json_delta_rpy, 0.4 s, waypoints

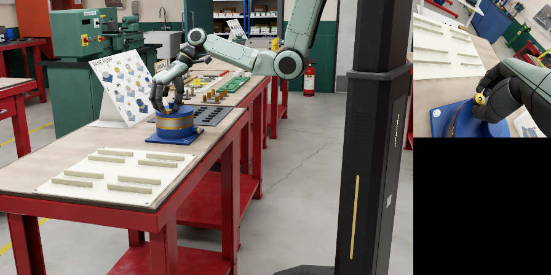R 529 220 119, 2 5 -100, 42 91 5, 30, tips 19 30 149, 30 79 150, 8 80 150, -13 49 80. Base. Camera -507 1352 490, 58 -76 -30, -80 -60 -2

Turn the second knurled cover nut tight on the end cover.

{"arm": {"position": {"x": -0.5, "y": 1.3, "z": -3.1}, "rotation": {"roll": -0.2, "pitch": 0.1, "yaw": -9.9}, "grip": 0.19, "thumb": {"thumb_x": -0.2, "thumb_y": 6.0, "thumb_z": 0.1}, "index": {"index_x": 0.1, "index_y": -4.8, "index_z": 0.1}, "middle": {"middle_x": -0.5, "middle_y": -3.6, "middle_z": 0.1}, "ring": {"ring_x": 0.0, "ring_y": -0.4, "ring_z": -0.8}}}
